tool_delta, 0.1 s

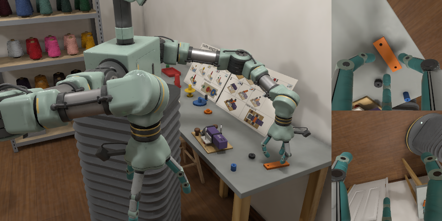R -48 442 493, 0 100 0, 36 0 93, 142, tips 0 -82 147, 71 41 147, -71 41 147. L 427 684 962, 0 100 0, 23 0 -97, 54, tips 0 35 147, 30 -18 147, -30 -17 147. Base. Camera 732, -1 44 90, 100 3 0

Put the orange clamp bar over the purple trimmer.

R500500500 L500499526500500500501t500500500i500500500m499500500 B500500500
